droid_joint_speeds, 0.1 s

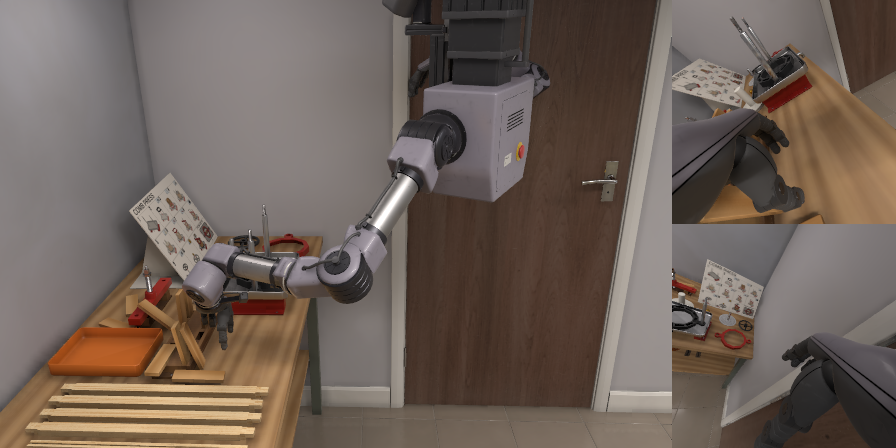R joints 50 95 127 -78 98 -143, 293 -342 552, 0 0 -100, 100 0 0, 96, tips 15 -12 123, 26 105 124, 5 106 125, -16 106 122, -40 102 103. L joints 1 54 86 85 -69 -60, 426 503 75, -2 0 -100, -63 77 2, 58, tips 15 -10 124, 24 -83 125, 5 -83 125, -11 -40 66, -27 -38 59. Torso joints 671. Base. Camera -474 1327 815, 53 -77 -36, -83 -55 -3

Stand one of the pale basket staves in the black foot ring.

[-0.01, 0.02, 0.00, 0.00, -0.02, -0.01, 0.00, 0.000, 0.000, 0.000, 0.000, 0.000, 0.000, 0.000, 0.000, 0.000, 0.000, 0.000, 0.000, 0.000, 0.000, 0.000, 0.04, 0.08, -0.62, 0.34, 0.14, -0.95, 0.39, 0.000, 0.000, 0.000, 0.000, 0.000, 0.000, 0.000, 0.000, 0.000, 0.000, 0.000, 0.000, 0.000, 0.000, 0.000, 0.000, 0.000, 0.000, 0.00]
